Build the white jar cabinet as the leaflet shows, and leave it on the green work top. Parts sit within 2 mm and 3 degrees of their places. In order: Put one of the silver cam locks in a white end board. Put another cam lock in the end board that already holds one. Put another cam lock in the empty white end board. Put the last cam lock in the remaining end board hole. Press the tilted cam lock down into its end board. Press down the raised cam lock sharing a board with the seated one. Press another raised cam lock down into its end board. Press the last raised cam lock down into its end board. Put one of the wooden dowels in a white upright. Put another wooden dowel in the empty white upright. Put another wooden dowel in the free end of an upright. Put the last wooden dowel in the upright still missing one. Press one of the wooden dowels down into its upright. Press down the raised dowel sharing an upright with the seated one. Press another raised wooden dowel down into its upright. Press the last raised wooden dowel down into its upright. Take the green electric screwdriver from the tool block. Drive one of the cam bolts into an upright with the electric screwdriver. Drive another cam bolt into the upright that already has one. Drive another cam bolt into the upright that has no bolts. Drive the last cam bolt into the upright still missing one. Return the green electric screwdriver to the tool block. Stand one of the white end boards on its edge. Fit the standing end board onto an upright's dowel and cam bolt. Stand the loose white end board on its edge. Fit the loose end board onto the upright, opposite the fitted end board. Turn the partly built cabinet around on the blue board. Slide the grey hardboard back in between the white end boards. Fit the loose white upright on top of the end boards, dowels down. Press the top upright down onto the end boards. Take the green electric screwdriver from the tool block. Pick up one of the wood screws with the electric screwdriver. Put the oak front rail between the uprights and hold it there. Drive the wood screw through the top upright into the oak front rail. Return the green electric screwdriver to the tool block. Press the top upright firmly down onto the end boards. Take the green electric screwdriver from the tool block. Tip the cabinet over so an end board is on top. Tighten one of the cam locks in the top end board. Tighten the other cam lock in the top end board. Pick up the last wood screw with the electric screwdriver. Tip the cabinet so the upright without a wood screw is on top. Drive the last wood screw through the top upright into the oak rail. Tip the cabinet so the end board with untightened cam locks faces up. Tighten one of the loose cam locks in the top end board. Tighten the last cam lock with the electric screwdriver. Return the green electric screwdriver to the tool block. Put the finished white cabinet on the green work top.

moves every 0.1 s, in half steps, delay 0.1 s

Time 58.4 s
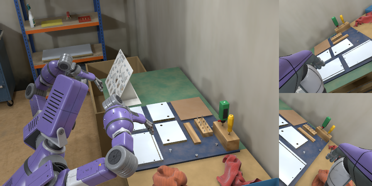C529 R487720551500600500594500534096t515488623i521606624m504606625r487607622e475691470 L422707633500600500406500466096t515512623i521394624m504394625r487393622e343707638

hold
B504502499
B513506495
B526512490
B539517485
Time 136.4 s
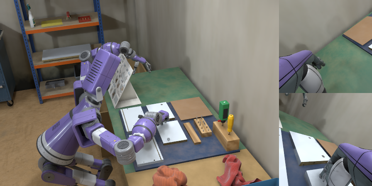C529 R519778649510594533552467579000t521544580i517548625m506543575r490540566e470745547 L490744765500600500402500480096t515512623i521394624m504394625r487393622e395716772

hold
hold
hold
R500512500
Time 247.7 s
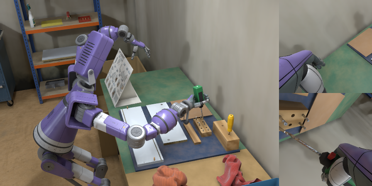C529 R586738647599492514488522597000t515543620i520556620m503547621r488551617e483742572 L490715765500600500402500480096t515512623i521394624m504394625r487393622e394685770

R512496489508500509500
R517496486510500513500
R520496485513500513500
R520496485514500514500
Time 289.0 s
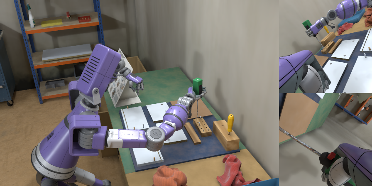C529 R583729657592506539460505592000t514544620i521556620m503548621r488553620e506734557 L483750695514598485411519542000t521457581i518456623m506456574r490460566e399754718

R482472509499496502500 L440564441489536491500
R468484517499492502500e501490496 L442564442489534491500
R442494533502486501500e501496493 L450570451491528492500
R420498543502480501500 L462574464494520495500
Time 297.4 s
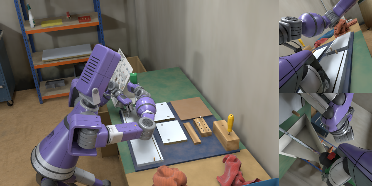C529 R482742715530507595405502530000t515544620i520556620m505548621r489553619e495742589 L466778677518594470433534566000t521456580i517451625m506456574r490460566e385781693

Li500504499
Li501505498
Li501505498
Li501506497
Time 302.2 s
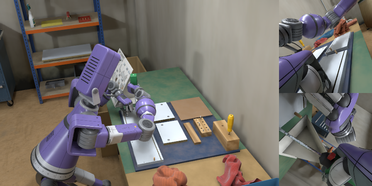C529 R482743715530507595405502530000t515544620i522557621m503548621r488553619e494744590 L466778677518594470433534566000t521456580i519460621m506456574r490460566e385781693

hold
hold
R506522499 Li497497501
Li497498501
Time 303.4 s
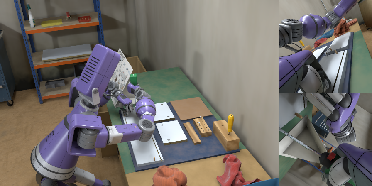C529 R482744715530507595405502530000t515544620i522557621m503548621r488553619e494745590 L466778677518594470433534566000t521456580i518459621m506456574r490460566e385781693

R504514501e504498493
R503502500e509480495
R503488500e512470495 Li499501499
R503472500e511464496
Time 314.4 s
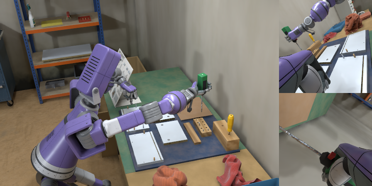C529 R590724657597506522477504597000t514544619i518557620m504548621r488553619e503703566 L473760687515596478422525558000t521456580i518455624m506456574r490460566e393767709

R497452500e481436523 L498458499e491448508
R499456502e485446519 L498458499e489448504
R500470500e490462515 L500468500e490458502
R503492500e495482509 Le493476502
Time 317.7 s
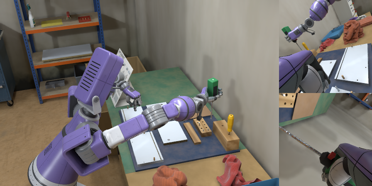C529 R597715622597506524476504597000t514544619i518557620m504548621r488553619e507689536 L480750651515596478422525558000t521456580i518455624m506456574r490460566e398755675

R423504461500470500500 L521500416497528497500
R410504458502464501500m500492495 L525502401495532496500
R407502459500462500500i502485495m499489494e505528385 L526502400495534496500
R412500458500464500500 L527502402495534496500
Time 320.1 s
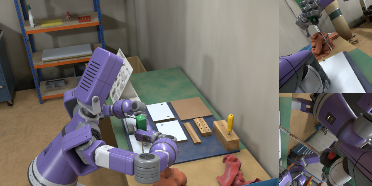C529 R490735579489506599401505488000t515544619i519557620m503549622r488553619e498701471 L493778602504594465464534587000t521456580i518454624m506456574r490460566e422764671

R500528500
R502512501i501485495m500491495r501497499 Li499498500
R502502501
hold
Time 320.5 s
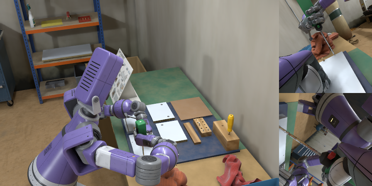C529 R490740579488507599401505488000t515544619i521557620m506548622r488553619e499704471 L493778602504594465464534587000t521456580i518454624m506456574r490460566e422764671

Rt502534479i499487496m499490494
hold
Li499498501
hold
R503500503 L500516500i499497501
Li499495501
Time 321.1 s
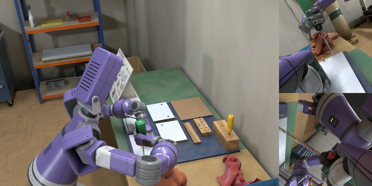C529 R490740579488507599401505488000t516544620i522558621m506548621r488553619e499704471 L493778602504594465464534587000t521456580i517454624m506456574r490460566e422764671

hold
R501498498
Li499496501
R503502497497500500500
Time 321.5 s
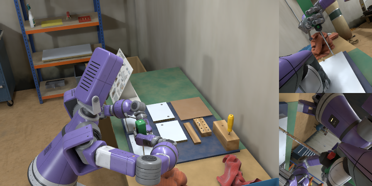C529 R490740579488507599401505488000t516544620i522558621m506548621r488553619e499704472 L493778602504594465465534587000t521456580i517454624m506456574r490460566e422764671

Li499495501
R503502500499500502500
Re502496504 Li499494501
Li499493501
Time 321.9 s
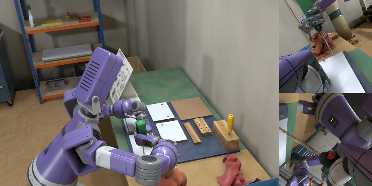C529 R490741579488507599401504488000t516544620i522558621m506548621r488553619e499704471 L493778602504594465465534587000t521456580i517454624m506456574r490460566e422764671

hold
Li498492502
hold
R502502501 Li498491502
Li498490502
Li498490502
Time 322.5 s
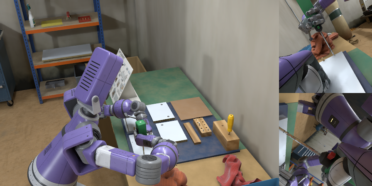C529 R490741579488507599401504488000t516544620i522558621m506548621r488553619e499704472 L492778602504594465465534587000t521456580i517453624m506456574r490460566e422764670

Li498489502
Li498488502
hold
R502498501500500503500 Li498487503
R502498501502500504500 Li497486503
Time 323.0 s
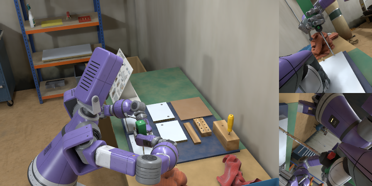C529 R490741579488507599401504488000t516544620i522558621m506548621r488553619e499704472 L492778603504594465465534587000t521456580i517452624m506456574r490460566e422764671

Li497485503
hold
hold
hold
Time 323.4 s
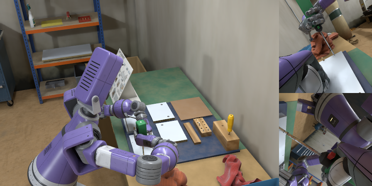C529 R490741580488506599401502488000t516544620i522558621m506548621r488553619e499705472 L492778603504594465465534587000t521456580i517449625m506456574r490460566e421764671

R504502498
hold
R503504497 Li498489502
R501506498
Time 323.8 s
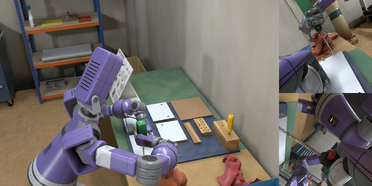C529 R490741579488506599401502488000t516544620i522558621m506548621r488553619e499705472 L492778603504594465465534587000t521456580i517448626m506456574r490460566e421764671

Li498490502
hold
Li498491501
Li498492501
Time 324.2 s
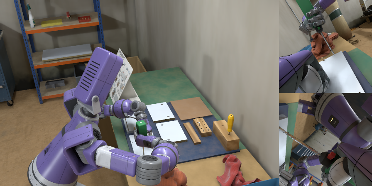C529 R490741579488507599401502488000t516544620i522558621m506548621r488554619e499705472 L492778603504594465465534587000t521456580i516448626m506456574r490460566e421764671

R503502500
R503504500t501534480i499485495r500496498
R500506500
R500506500 Li498492501
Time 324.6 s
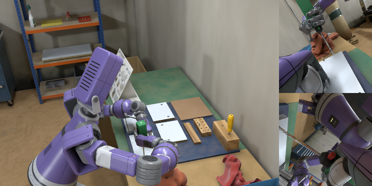C529 R490741579488506599401503488000t516544620i522557621m506548621r488553619e499705472 L492778603504594465465534587000t521456580i517448626m506456574r490460566e421764670

R501508498 Li499493501
Rt501534479i498487495r500498499
hold
Li499494501
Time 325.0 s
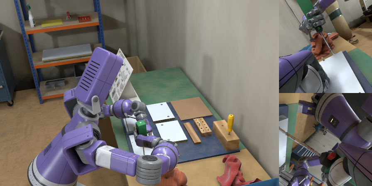C529 R490742579488507599401503488000t515544620i522557621m506548621r488553618e499705472 L492778603504594465464534587000t521456580i517449625m506456574r490460566e421764670

hold
R502508501 Li499495501
hold
hold
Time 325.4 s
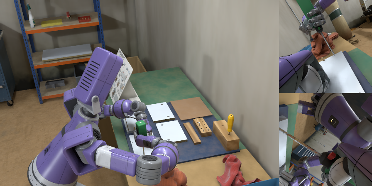C529 R490742579488508599401503488000t515544620i522557620m506548621r488553618e499705472 L493778602504594465464534587000t521456580i517449625m506456574r490460566e421764670

hold
hold
hold
R503508500504500501500
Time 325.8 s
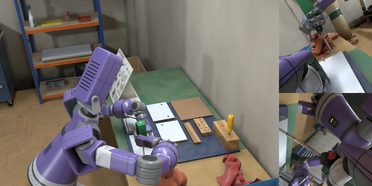C529 R490742579488508599401502488000t515544620i522557621m506548621r488553618e499704472 L493778602504594465464534587000t521456580i517449625m506456574r490460566e421764670

hold
hold
hold
hold
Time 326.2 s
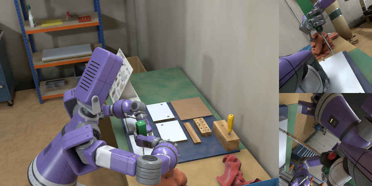C529 R490742579488508599401502488000t515544620i522557621m506548621r488554618e499705472 L493778602504594465464534587000t521456580i517449625m506456574r490460566e421764670

Li499495501
hold
hold
Rt502534479i499487495m499489494r500498500
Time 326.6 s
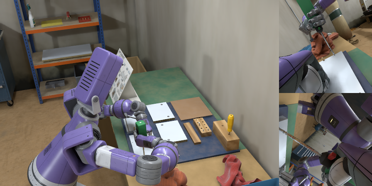C529 R490742579488508599401502488000t515544620i522557621m506548621r488554618e499705472 L493778602504594465464534587000t521456580i517449625m506456574r490460566e421764670

hold
hold
R503508503i499488496m500492495
R503508505
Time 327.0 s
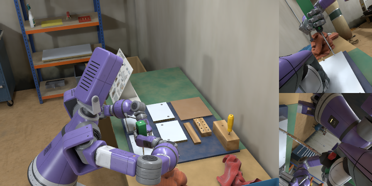C529 R490742579488508599401502488000t515544619i522556620m505548621r488554619e499705472 L493778602504594465464534587000t521456580i517449625m506456574r490460566e422764670

R502508507
Rm500492497r501496499
hold
R502508501m501493497
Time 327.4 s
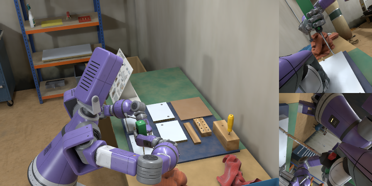C529 R490742580488508599401503488000t514544619i522557620m504549621r488555619e500705473 L493778602504594465464534587000t521456580i517449625m506456574r490460566e422764670

Rm501495498
R502510501m501494497 Li499496501
Rm500490494
Rm501492496
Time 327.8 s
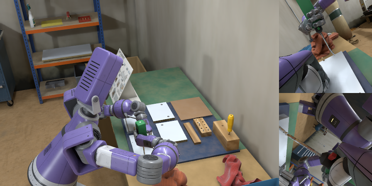C529 R490742580488508599401503487000t514544619i522557620m504549622r488555619e500705473 L493778602504594465464534587000t521456580i517449625m506456574r490460566e422764670

Li499495501
Rm500490495
hold
R503510500 Li499496500
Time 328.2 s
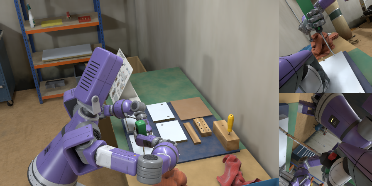C529 R490742580488508599401502487000t514544619i522557620m505549622r488555619e500705473 L493778602504594465464534587000t521456580i517449625m506456574r490460566e421764670

hold
hold
Rt504534480
hold
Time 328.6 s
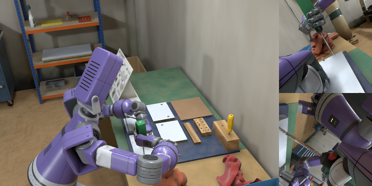C529 R490742580488508599401502488000t514544619i522556620m505549622r489555619e500705473 L493778602504594465464534587000t521456580i517449625m506456574r490460566e422764670

hold
hold
hold
hold
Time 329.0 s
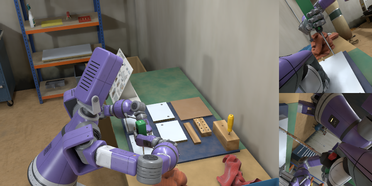C529 R490742580488508599401502488000t515544620i522557620m505549622r489554619e500705473 L493778602504594465464534587000t521456580i517449625m506456574r490460566e422764670

hold
L500514500
hold
R502510501
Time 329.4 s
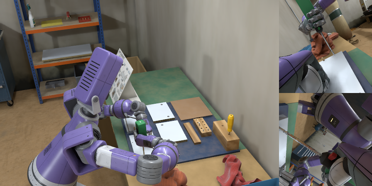C529 R490742580488508599401502488000t515544620i522557620m505549622r489554619e500705473 L493778602504594465464534587000t521456580i517449625m506456574r490460566e422764670

R499510504
hold
hold
hold
